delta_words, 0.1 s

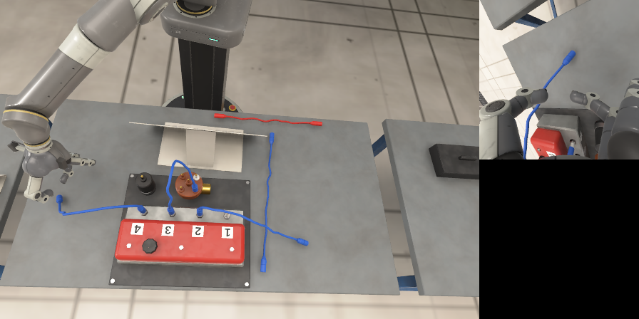R -458 909 301, -7 94 -34, 35 34 88, 37, tips 0 -31 158, 30 124 157, 0 29 160, -30 125 157. Base. Camera 1055, 10 90 42, 99 -11 0

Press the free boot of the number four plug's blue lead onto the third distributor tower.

R left 12 down 11 near 3 tipaway 2 cw 14 tipright 6 close 1t500500500i500500500m500501500r500499501 B500500500
